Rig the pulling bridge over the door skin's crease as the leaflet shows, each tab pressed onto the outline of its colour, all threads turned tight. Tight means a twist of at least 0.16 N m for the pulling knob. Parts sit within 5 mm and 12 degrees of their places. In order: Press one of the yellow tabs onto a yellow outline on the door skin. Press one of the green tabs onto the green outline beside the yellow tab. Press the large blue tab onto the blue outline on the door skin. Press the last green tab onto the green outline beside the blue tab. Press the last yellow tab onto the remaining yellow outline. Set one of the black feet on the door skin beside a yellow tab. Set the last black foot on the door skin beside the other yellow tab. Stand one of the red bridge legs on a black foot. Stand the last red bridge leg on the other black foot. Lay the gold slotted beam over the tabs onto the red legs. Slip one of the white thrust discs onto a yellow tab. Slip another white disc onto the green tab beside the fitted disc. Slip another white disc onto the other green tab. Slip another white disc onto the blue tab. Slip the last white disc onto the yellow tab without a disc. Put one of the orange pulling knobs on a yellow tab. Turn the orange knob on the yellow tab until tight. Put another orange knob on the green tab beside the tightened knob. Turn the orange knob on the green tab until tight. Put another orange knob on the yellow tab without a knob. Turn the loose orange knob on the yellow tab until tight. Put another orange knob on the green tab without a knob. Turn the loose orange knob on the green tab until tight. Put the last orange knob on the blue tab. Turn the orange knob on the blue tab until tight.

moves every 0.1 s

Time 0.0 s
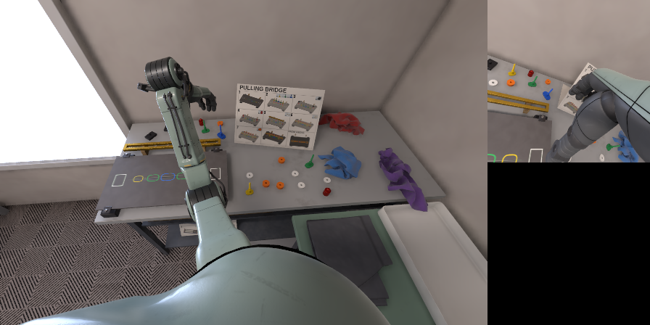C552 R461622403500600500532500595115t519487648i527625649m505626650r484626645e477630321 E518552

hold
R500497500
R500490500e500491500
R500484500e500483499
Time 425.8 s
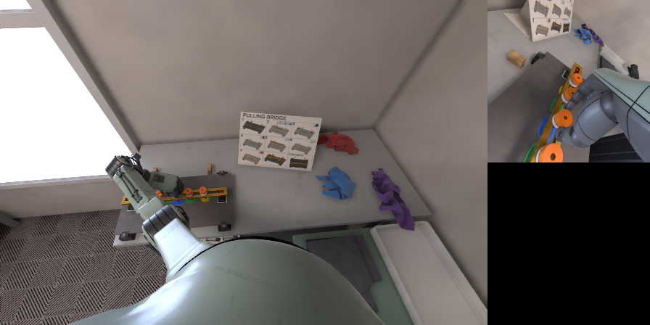C553 R423704368500600500600500508024t519526649i520586650m508553588r487548580e453636301 E510553

R500488499501476500500m500499501
R501486499500473500500
R501486500500473500500
R500488500500475500500
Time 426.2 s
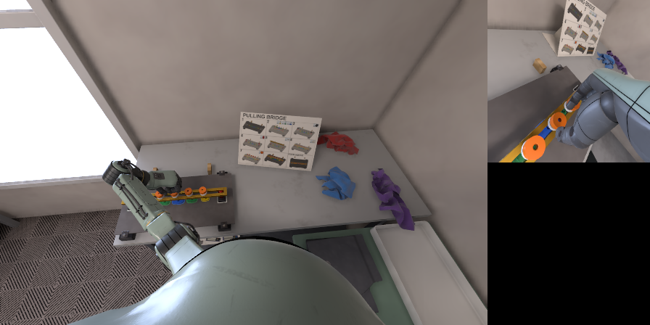C553 R423698368500600500589500546024t519526649i520586650m508552589r487548580e461647291 E510553

R500489500501479500500
R500488500501487500500
R500484500500494500500
R499475500
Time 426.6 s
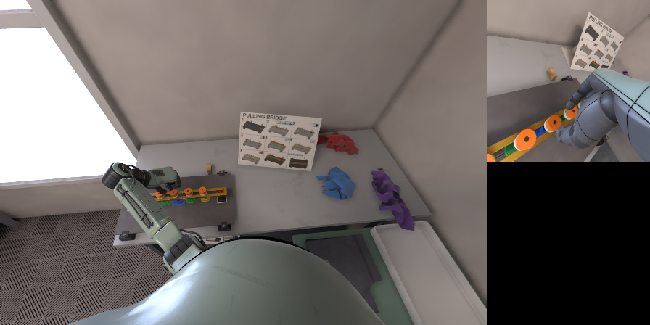C553 R423692368500600500576500565024t519526649i520586650m508552589r487548580e465651287 E510553

R500469500
R500474500
R500483500
R500491500
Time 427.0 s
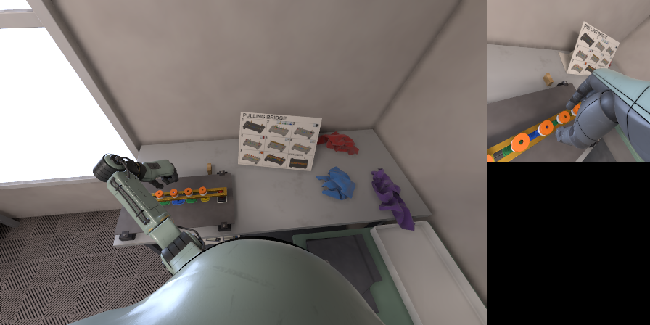C553 R423681368500600500576500565024t519526649i520586650m508552589r487548580e463649288 E510553

hold
hold
hold
hold
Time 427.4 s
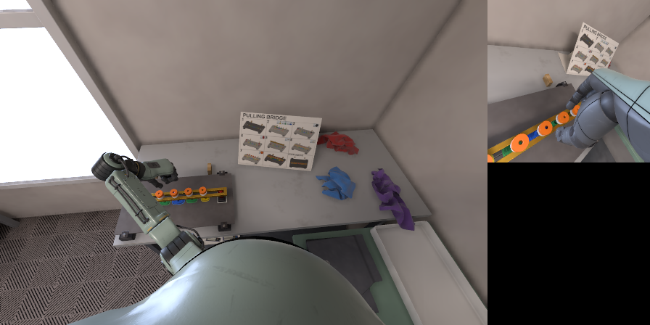C553 R423681368500600500576500565024t519526649i520586650m508552589r487548580e463649288 E510553

hold
hold
hold
hold
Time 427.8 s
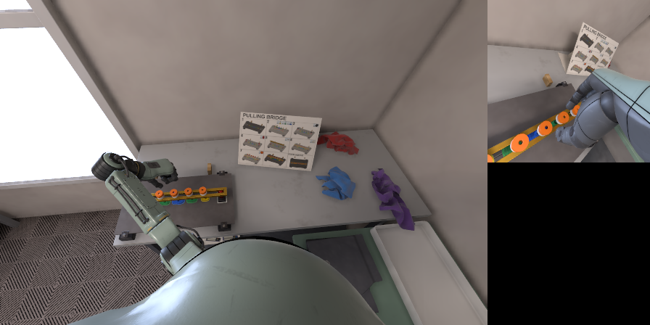C553 R423681368500600500576500565024t519526649i520586650m508552589r487548580e463649288 E510553

done
